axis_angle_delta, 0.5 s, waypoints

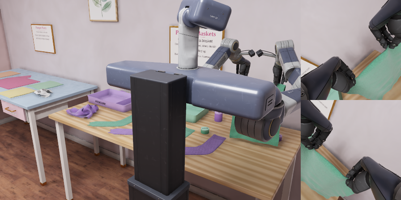R 745 -66 379, 12 5 -99, 96 23 13, 0, tips 15 33 124, 21 48 125, 4 47 126, -12 47 122, -28 49 109. L 736 95 376, 13 -3 -99, -99 11 -13, 0, tips 14 -34 124, 19 -48 125, 3 -47 124, -12 -47 122, -27 -49 109. Base. Camera -668 -458 751, 71 62 -32, 65 -76 -2

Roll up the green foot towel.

right position: 0.1 -0.2 -0.1; rotation: -0.74 0.17 -0.65 0.2; thumb: 0.3 2.2 -0.8; index: -0.1 -1.3 -0.5; middle: 0.0 -0.6 -0.3; ring: 0.0 0.0 0.0
left position: 0.0 0.1 -0.1; rotation: 0.98 -0.11 0.15 0.1; thumb: 0.3 -2.1 -0.8; index: 0.0 1.4 -0.6; middle: 0.2 0.4 -0.2; ring: 0.0 0.0 0.0; little: 0.0 0.0 0.0
base: 0.0 0.0 0.0
